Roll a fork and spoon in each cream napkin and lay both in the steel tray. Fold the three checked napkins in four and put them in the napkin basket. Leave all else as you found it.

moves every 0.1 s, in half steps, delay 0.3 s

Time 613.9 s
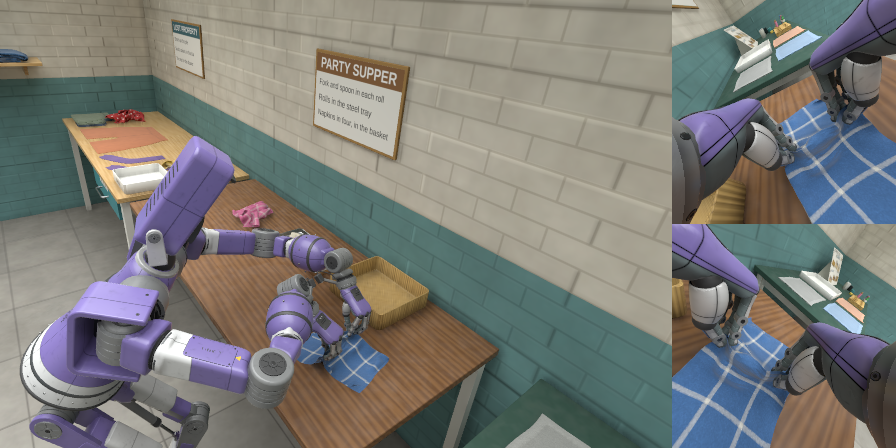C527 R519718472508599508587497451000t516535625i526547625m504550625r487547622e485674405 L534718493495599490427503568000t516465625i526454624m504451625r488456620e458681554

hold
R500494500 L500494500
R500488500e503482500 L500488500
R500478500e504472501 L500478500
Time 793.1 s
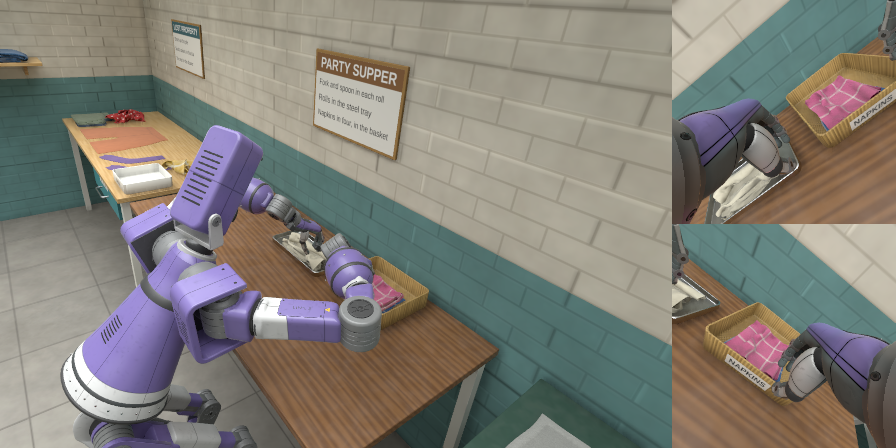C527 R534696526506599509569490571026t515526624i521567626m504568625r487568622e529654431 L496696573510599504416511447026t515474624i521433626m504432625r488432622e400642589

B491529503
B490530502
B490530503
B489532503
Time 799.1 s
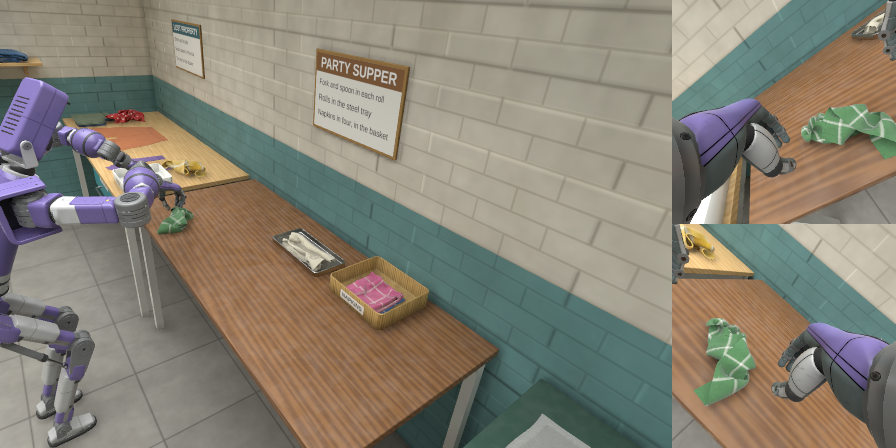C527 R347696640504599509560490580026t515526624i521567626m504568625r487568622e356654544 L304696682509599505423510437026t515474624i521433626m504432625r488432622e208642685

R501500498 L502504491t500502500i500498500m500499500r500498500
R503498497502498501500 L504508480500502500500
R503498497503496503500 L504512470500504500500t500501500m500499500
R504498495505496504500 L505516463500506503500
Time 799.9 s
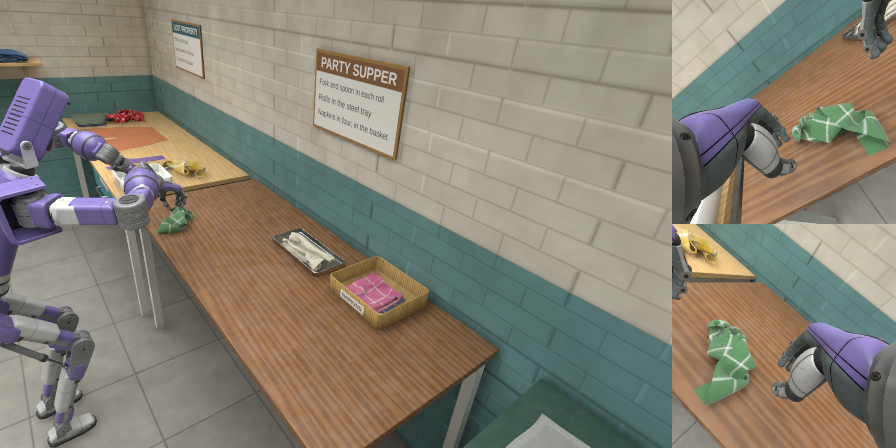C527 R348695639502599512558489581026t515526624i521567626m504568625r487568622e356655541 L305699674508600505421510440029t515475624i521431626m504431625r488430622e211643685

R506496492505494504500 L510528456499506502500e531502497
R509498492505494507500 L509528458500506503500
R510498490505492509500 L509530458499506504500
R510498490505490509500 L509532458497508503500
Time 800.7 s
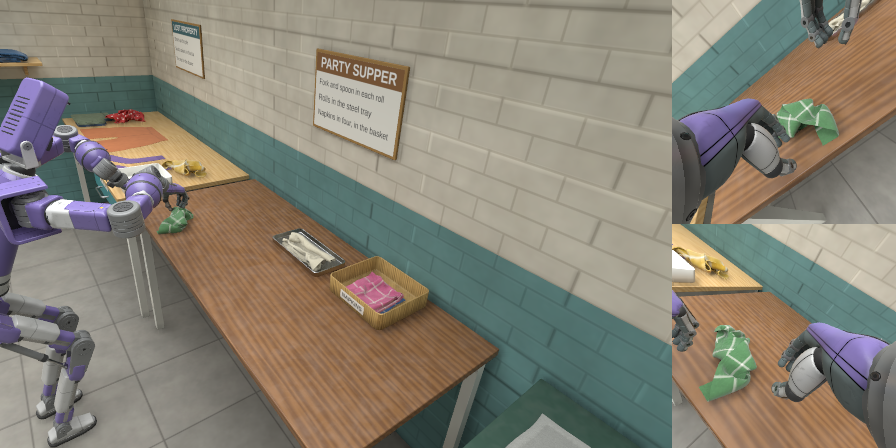C527 R351694636492598519550488585026t515526624i521567626m504568625r487568622e355657531 L308711655505600503415506447029t515475624i521431626m504431625r488430622e225648684

R516498490507488511500 L511540470496506505500
R516498490508488509500 L513540475497506503500e530518491
R516498487508488512500 L520546482e530520491
R518496484509488515500 L525546492500502500500
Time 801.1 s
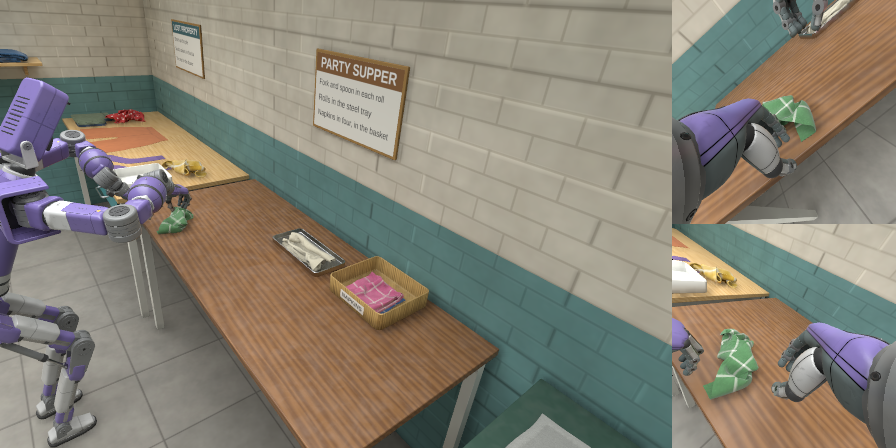C527 R354693634483596523545487589026t515526624i521567626m504568625r487568622e354658527 L310719648502600501413503451029t515475624i521431626m504431625r488430622e231652683

R521498484509486515500 L530538501
R521498486509486515500 L536524509
R517496488507486514500 L543512517
R516496490505486512500 L546506520
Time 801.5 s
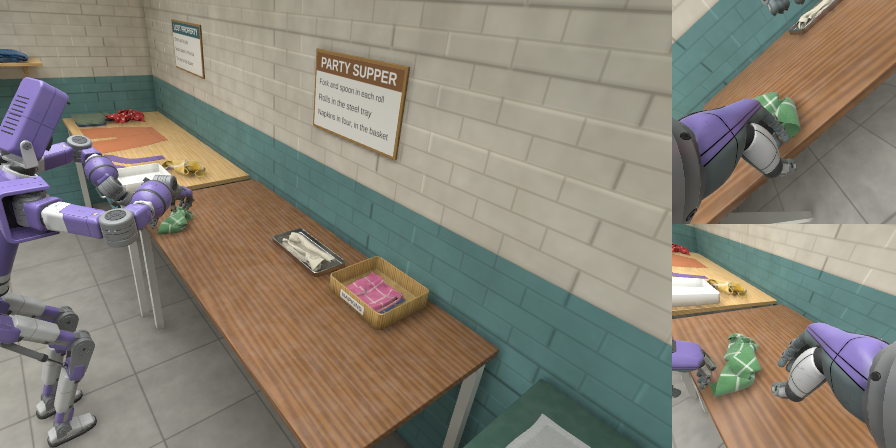C527 R357693631472592526537485592026t515526624i521567626m504568625r487568622e353659522 L315728646501600501412502452029t515475624i521431626m504431625r488430622e238657681

R514498489505488512500 L543502523
R512500492505490509500 L536502519e522496489
R508498494504492508500 L527500514e518496491
R505498497503494505500 L520498511
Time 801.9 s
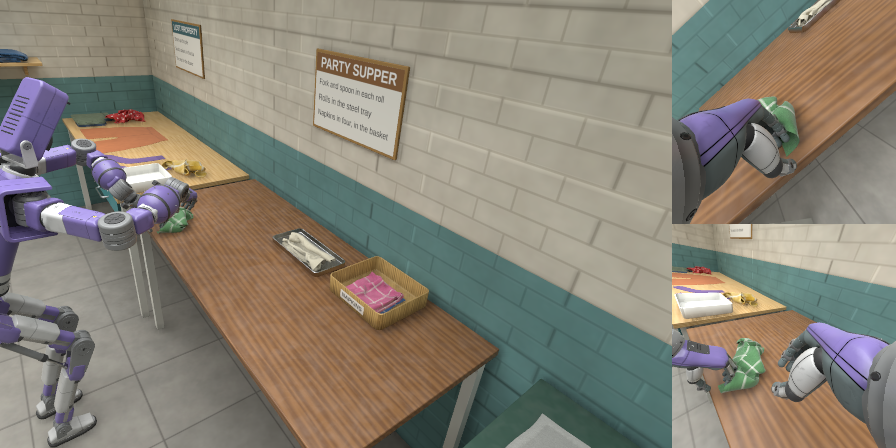C527 R361692629461588527530484594026t515526624i521567626m504568625r487568622e353662522 L324730649501600501412501452029t515475624i521431626m504431625r488430622e242659679

L511500506
hold
hold
hold
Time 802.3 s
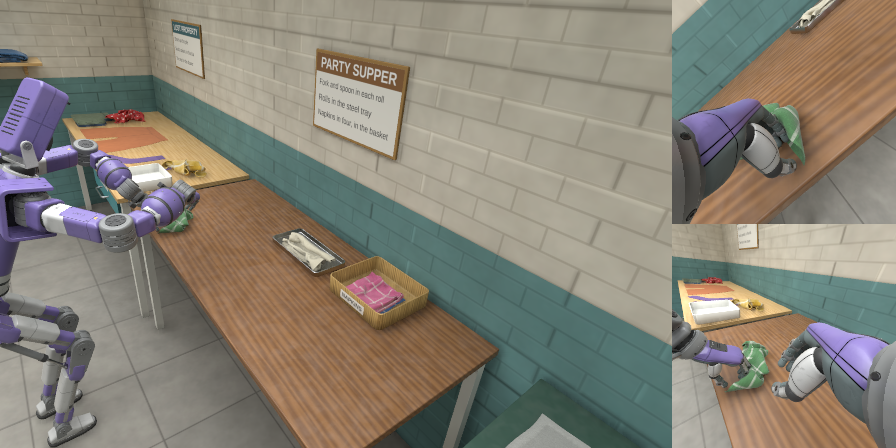C527 R362691628456586528527482595026t515526624i521567626m504568625r487568622e353663522 L329730652502600501412502452029t515475624i521431626m504431625r488430622e245659678

L496490499502504501500t500502500i500498500m500498500r500498499
L491482498503508503500
L488472498504514501500
L488470496506518502500
L491470495509524502500
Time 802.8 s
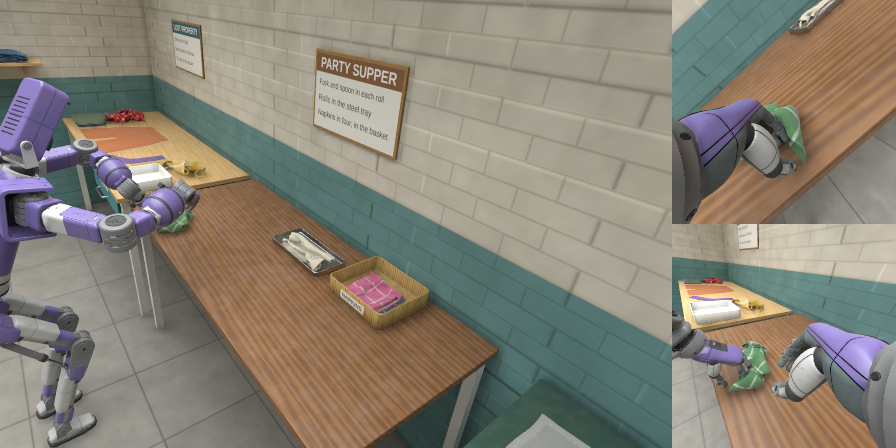C527 R362691628456586528527483595026t515526624i521567626m504568625r487568622e353663522 L328728651501600502411502455032t515476624i521429626m504430625r488429621e244657678

L494476492509530502500
L495478493510532500500e492472501
L496480492510534500500
L499482492512532502500
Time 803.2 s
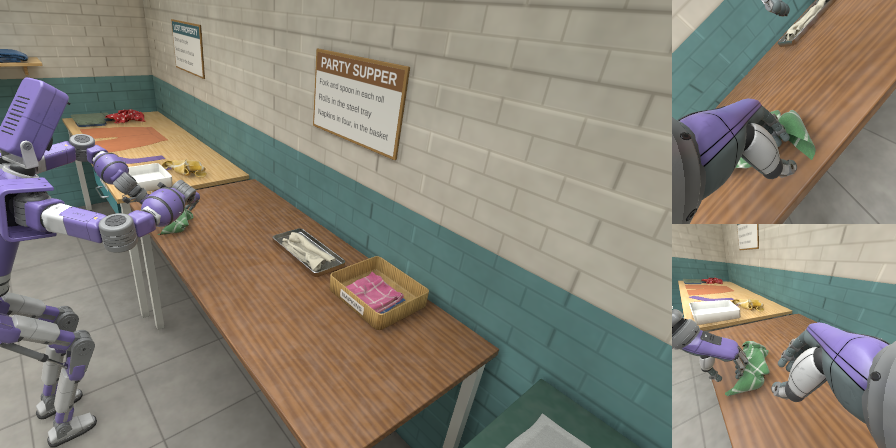C527 R362691628456586528527483595026t515526624i521567626m504568625r487568622e353663522 L326722651501600507405503470033t515477624i521429626m504429625r488428621e241653679

L499486492510532503500
L499490492509532502500
L498490493510532500500
L498494493510534500500
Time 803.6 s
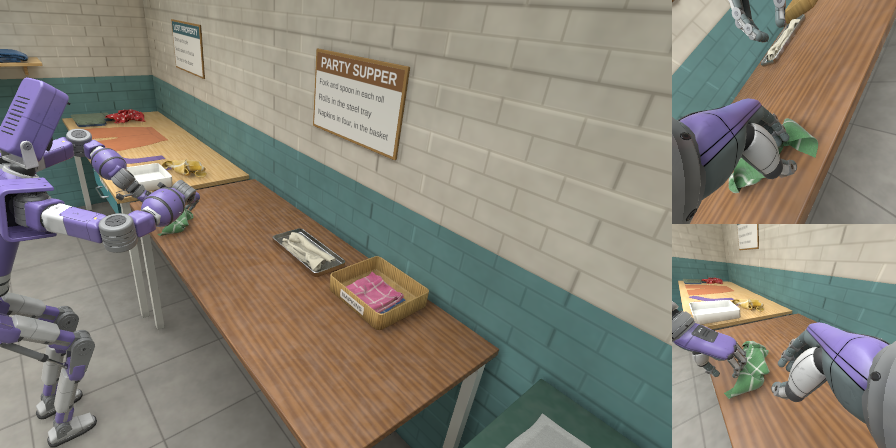C527 R362691628456586528527483595026t515526624i521567626m504568625r487568622e353663522 L326719649502599515400503494033t515477624i521429626m504429625r488428621e239648679

L498498493510534500500
L501500493510532498500e496484499
L499500492508532496500
L498500490508532496500
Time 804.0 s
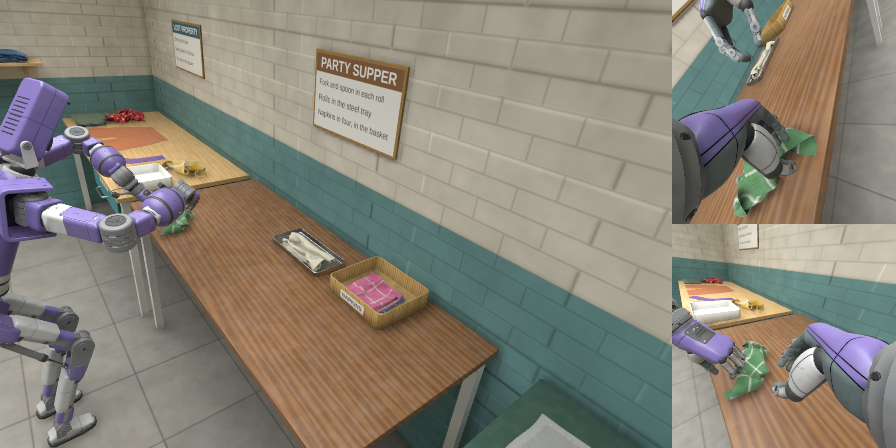C527 R362691628456586528527483595026t515526624i521567626m504568625r487568622e353663522 L325717648506598521402502519033t515477624i521429626m504429625r488428621e238645679

L499502492509532495500
L500502490509534495500
L499502492511532496500
L499502492511532496500
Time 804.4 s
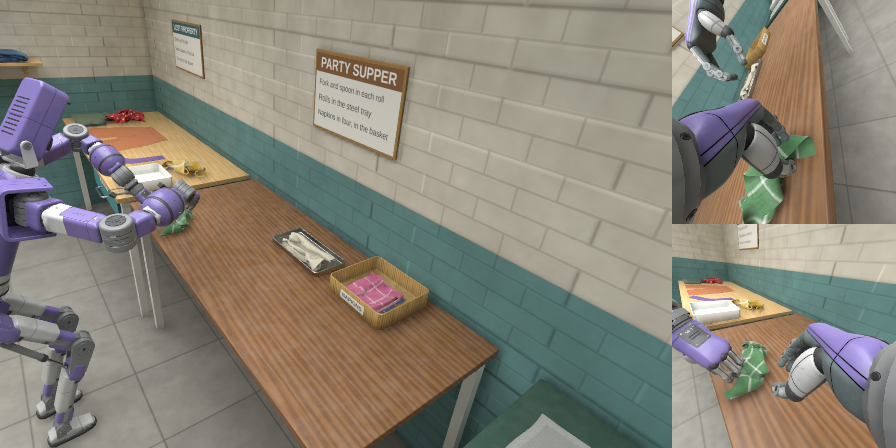C527 R362691628456586528527483595026t515526624i521567626m504568625r487568622e353663522 L326717646515596525409503542033t515477624i521429626m504429625r488428621e237643679

L500502490508534496500
L501502493508534496500
L501502496509532495500
L501506496509532495500e501496498
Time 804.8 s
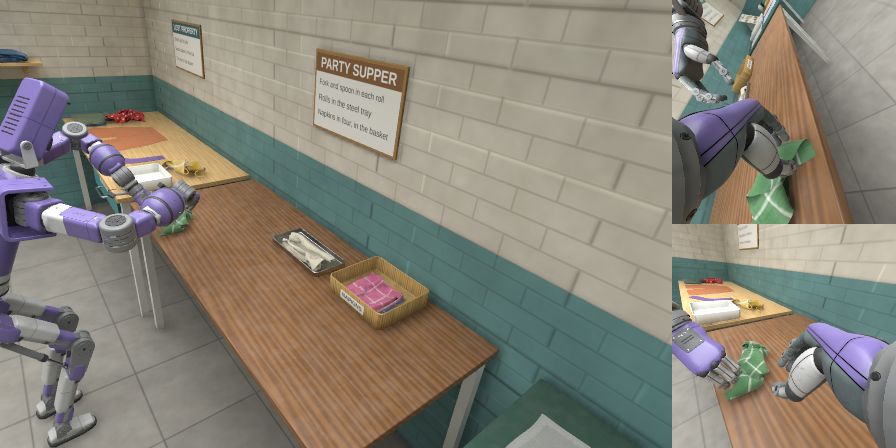C527 R362691628456586528527483595026t515526624i521567626m504568625r487568622e353663522 L326718644524593527422502563033t515477624i521429626m504429625r488428621e237640679

L501508496508532494500e494518508
L500512497505530494500e487540515
L498512499504526493500
L500512500504522495500
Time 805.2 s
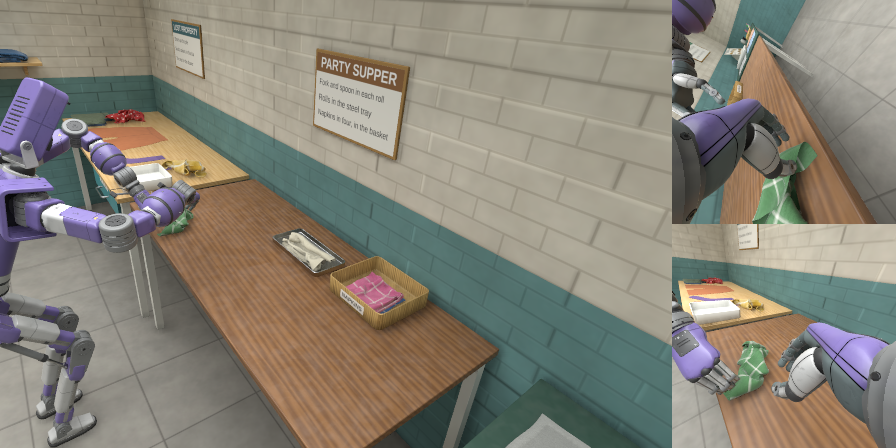C527 R362691628456586528527483595026t515526624i521567626m504568625r487568622e353663522 L326719643534590526439500579033t515477624i521429626m504429625r488428621e238639678

L500508500503516497500
hold
hold
hold
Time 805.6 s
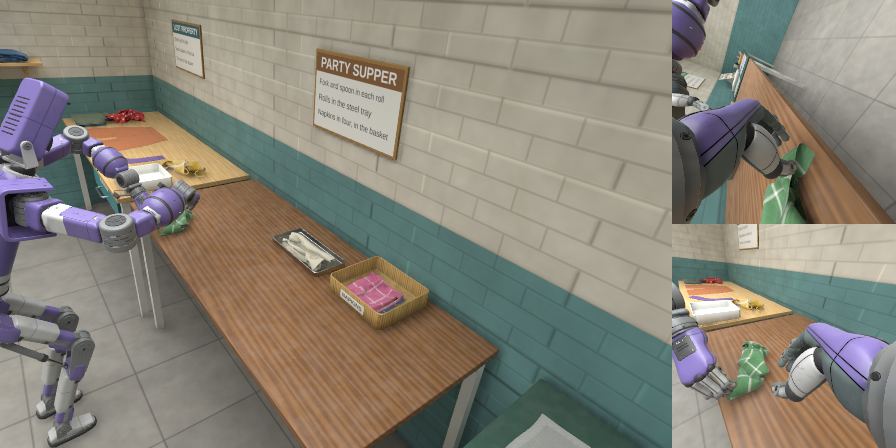C527 R362691628457586528527483595026t515526624i521567626m504568625r487568622e353663522 L327721643541588522452500588033t515477624i521429626m504429625r488428621e235647681

L503504497497498503500t500502500i500498500m500498500r500498500
L509506495495496509500
L514510493491494514500
L516512493489492514500
L515516494487492515500
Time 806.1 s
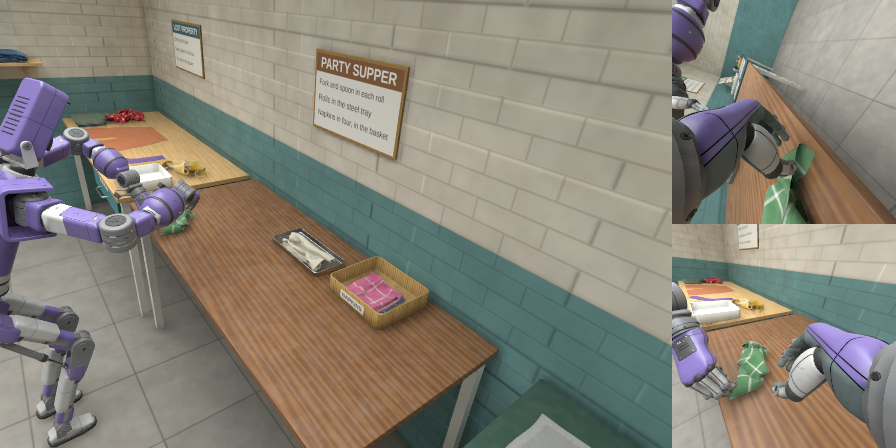C527 R362691628457586528527483595026t515526624i521567626m504568625r487568622e353663522 L327721643540589521452501587035t514478624i521428626m504428625r488427621e236648681

L514518499486492517500
L513522500483490517500
L512522502486490514500
L506522502492494509500
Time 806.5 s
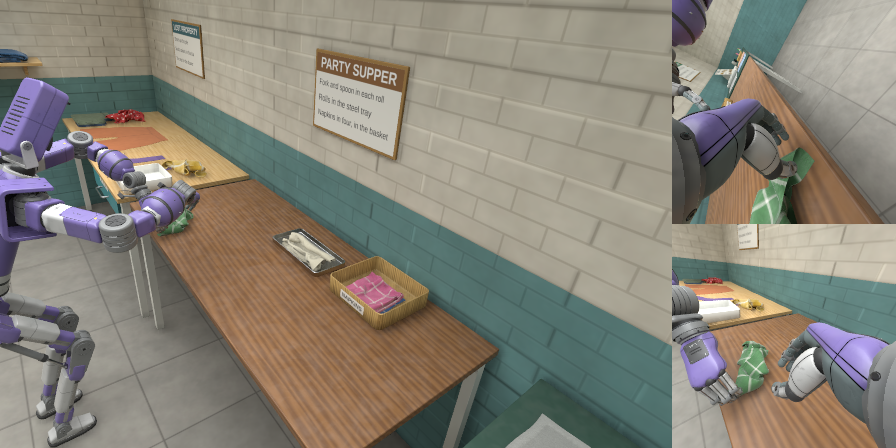C527 R362691628457586528527483595026t515526624i521567626m504568625r487568622e353663522 L330724641529594516447502585036t514479624i521427626m504427625r488427621e241654679

L504520501497498503500e512510495
L502516501
L502512501
hold
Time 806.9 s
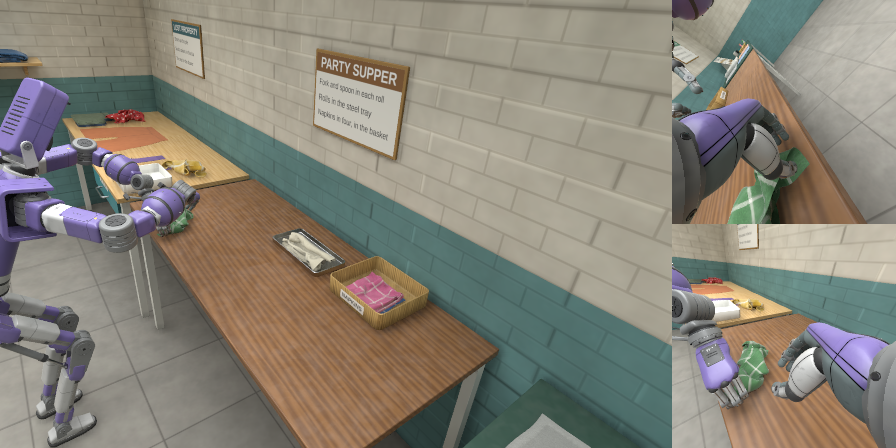C527 R362691628457586528527483595026t515526624i521567626m504568625r487568622e353663522 L331729641519598509442504582036t514479624i521427626m504427625r488427621e244658678

hold
hold
hold
Lt501501500
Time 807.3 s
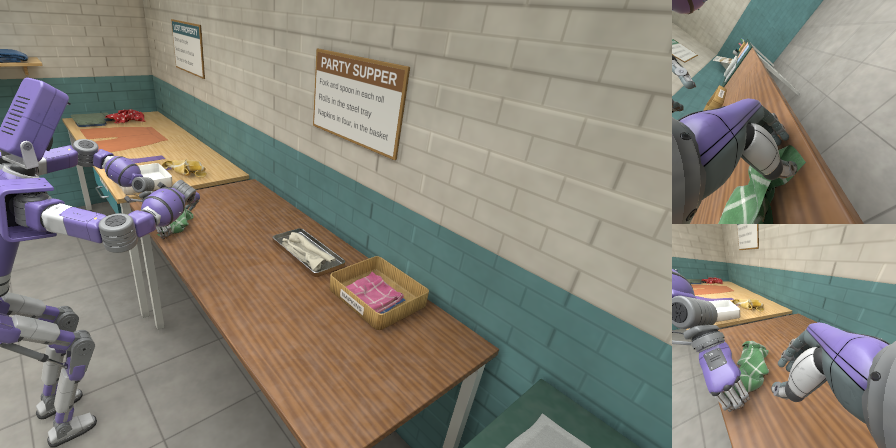C527 R362691628456586528527483595026t515526624i521567626m504568625r487568622e353663522 L331731641519598509442504581036t514479624i521427626m504427625r488427621e244659678

L500502500
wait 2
Lt501498500i500504500m500503500r500502500
L497502503t500495500i500506500m500505500r500504500
L496502505i500506500m500505500r500504500
L496502505t500496500i500506500m500505500r500504500
L496502505t500496500i500506500m500505500r500504500
L498502506t501496500i500507500m500505500r500504500
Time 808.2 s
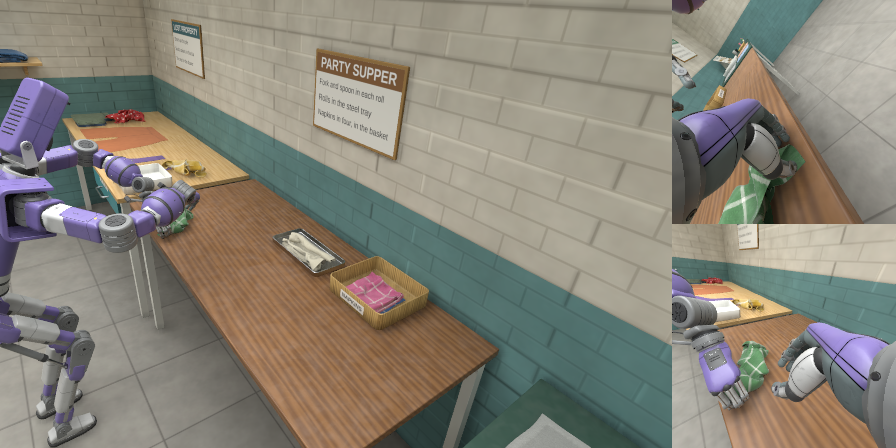C527 R362691628456586528527483595026t515526624i521567626m504568625r487568622e353663522 L331731642519598509442504581029t515476624i521432626m504432625r488430621e244659678

L498504506t501496500i500507499m500505500r500504500
L496504507t500496500i500508499m500505500r500504500
L495504506t500496500i500507500m500505500r500504500
L495504506t500496500i500505500m500505500r500504500
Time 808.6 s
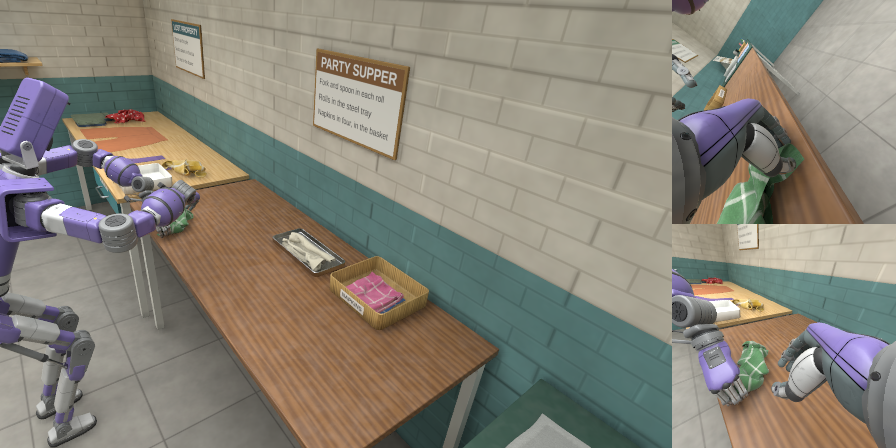C527 R362691628456586528527483595026t515526624i521567626m504568625r487568622e353663522 L331731642520598509442504581018t515472624i521439626m504438625r488435621e243659678

L495504506t500496500i500507500m500506500r500504500
L495504509t500496500i500508499m500506500r500504500
L496504507t500496500i500508498m500506500r500504500
L496504507t500495500m500506499r500504500
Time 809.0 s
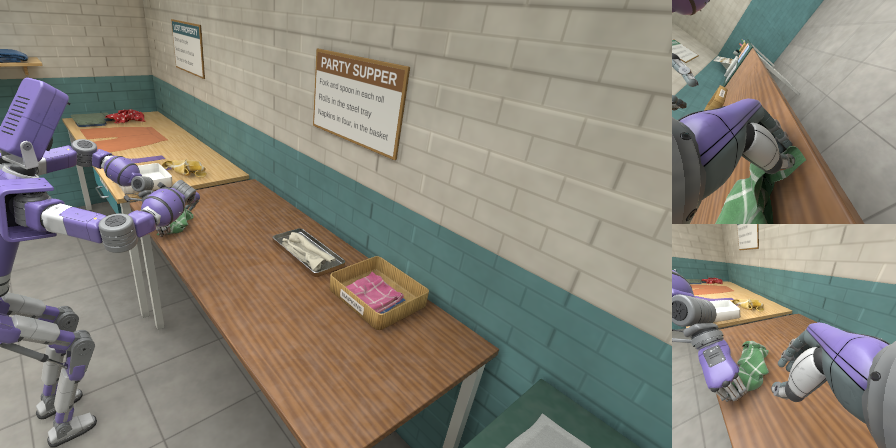C527 R362691628456586528527483595026t515526624i521567626m504568625r487568622e353663522 L330731643520598509442504581007t515467624i521445626m504445626r488440621e242660679

L495504506t500495500m500505499r500504500
L496504505t500495499i500504499m500502499r500508500
Lt501486495i499510496m501505497r500508500
Lt503478491i498514494m501508496
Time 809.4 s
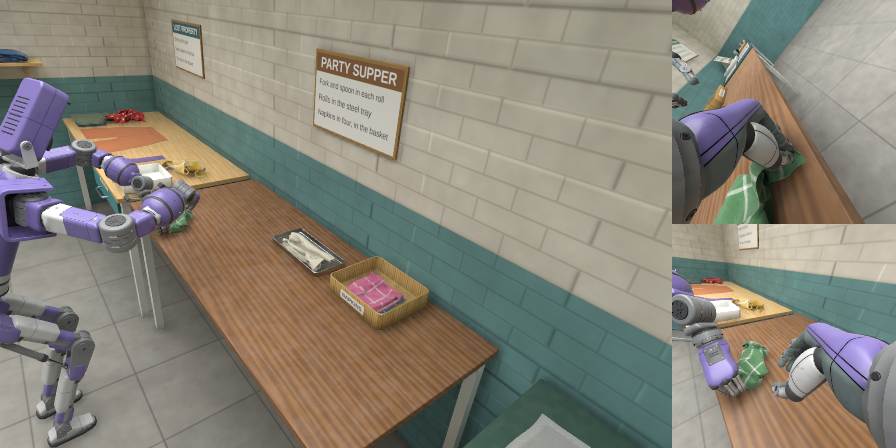C527 R362691628456586528527483595026t515526624i521567626m504568625r487568622e353663522 L329731645520598509442504581000t515464625i521451625m504450626r488445621e241660679

Lt503477491i498515493
hold
Li495512494
hold
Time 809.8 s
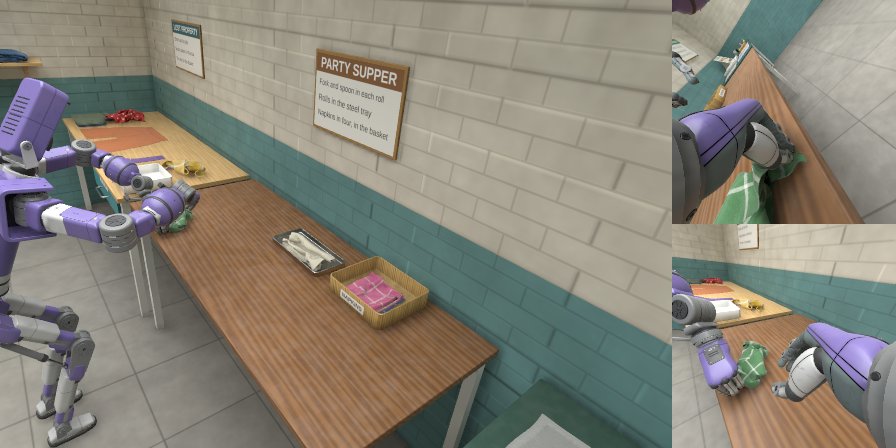C527 R362691628456586528527483595026t515526624i521567626m504568625r487568622e353663522 L329731645520598509442504581000t515462624i524453625m504452625r488453621e241660679

L500498500
L500492500i495511495m501507496
L500482500t502482493i495509496m501506497
L500472500t501488496i495506497m501505498
L502464501498496499500t501491497i496505498m500504498
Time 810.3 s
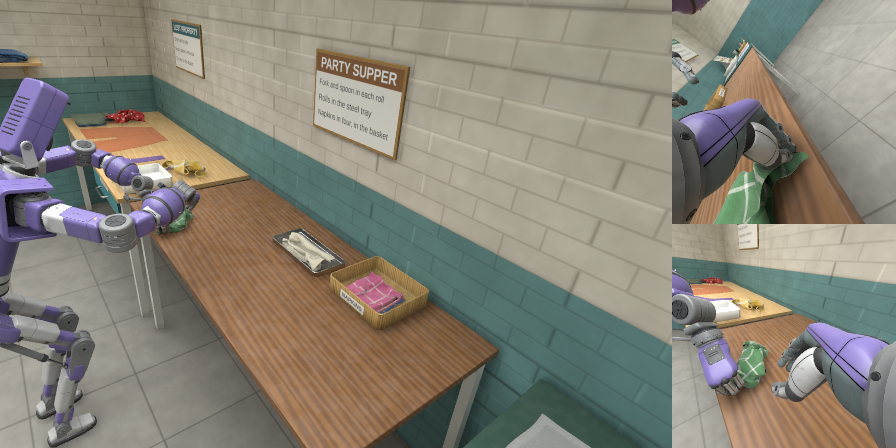C527 R362691628456586528527483595026t515526624i521567626m504568625r487568622e353663522 L329731645519598509442504581000t515461624i525454624m504452625r488453621e241660679

L503460500497492497500m500504498
L502458501498490496500
L503460503499488494500e492460501
L505460504499488494500e493460499
